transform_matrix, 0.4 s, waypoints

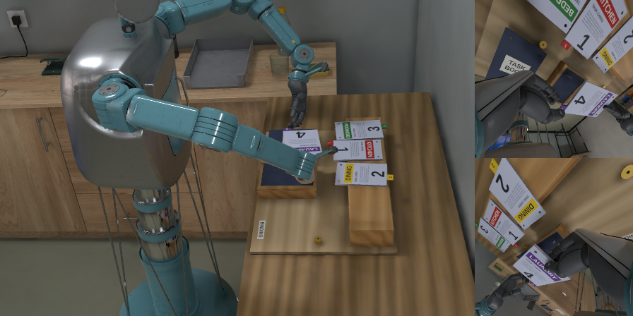R 504 -70 1010, -11 99 -4, 3 -4 -100, 0, tips 16 39 124, 21 53 125, 5 53 125. L 466 115 1020, -21 -98 -6, -1 -6 100, 21, tips 15 -29 124, 21 -65 125, 4 -65 125. Base. Camera 599 -1634 2138, -15 80 -58, 99 11 -10
right matrix: 0.994 0.027 -0.109 0.504 0.109 -0.038 0.993 -0.070 0.023 -0.999 -0.041 1.010; gripper: 0.000; thumb: 0.016 0.039 0.124; index: 0.021 0.053 0.125; middle: 0.005 0.053 0.125
left matrix: 0.978 -0.007 -0.208 0.466 -0.208 -0.055 -0.977 0.115 -0.005 0.998 -0.056 1.020; gripper: 0.021; thumb: 0.015 -0.029 0.124; index: 0.021 -0.065 0.125; middle: 0.004 -0.065 0.125
base: 0.000 0.000 0.000

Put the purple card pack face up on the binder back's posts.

right matrix: 0.975 0.030 -0.218 0.497 0.219 -0.029 0.975 -0.062 0.023 -0.999 -0.035 1.014; thumb: 0.023 0.078 0.101; index: 0.019 0.030 0.112; middle: 0.005 0.043 0.119
left matrix: 0.978 -0.007 -0.207 0.466 -0.207 -0.055 -0.977 0.115 -0.004 0.998 -0.055 1.021
